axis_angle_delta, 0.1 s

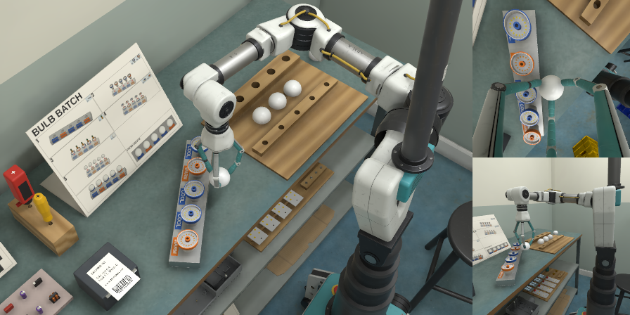R 456 95 110, 0 0 -100, -100 1 0, 46, tips 0 -29 198, 25 15 199, -26 15 199. Base. Camera -160 900 1488, 35 -50 -79, -82 -57 0

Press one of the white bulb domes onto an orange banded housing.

position: -1.3 6.5 0.7; rotation: 0.28 0.21 0.94 1.6; gripper: 3.2; thumb: 0.0 2.6 -0.8; index: -3.3 -2.0 -1.3; middle: 3.4 -2.3 -1.4
base: 0.0 0.0 0.0
